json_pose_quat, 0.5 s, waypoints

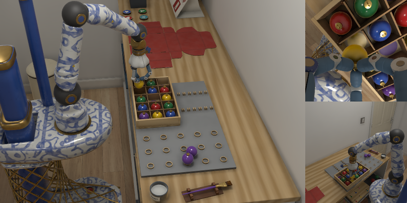R 370 173 121, -1 0 -100, 44 -90 0, 6, tips 0 -13 133, 9 5 133, -9 5 133. Base. Camera 254 -1313 1191, 9 77 -63, 99 -12 0
{"arm": {"position": [0.370, 0.173, 0.121], "rotation": [0.001, -0.974, -0.225, 0.003], "gripper": 0.006, "thumb": [0.000, -0.013, 0.133], "index": [0.009, 0.005, 0.133], "middle": [-0.009, 0.005, 0.133]}, "base": [0.000, 0.000, 0.000]}

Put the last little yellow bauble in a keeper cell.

{"arm": {"position": [0.374, 0.170, 0.085], "rotation": [-0.001, -0.974, -0.225, 0.005], "gripper": 0.000, "thumb": [0.000, -0.009, 0.130], "index": [0.001, 0.001, 0.128], "middle": [-0.002, 0.001, 0.128]}}
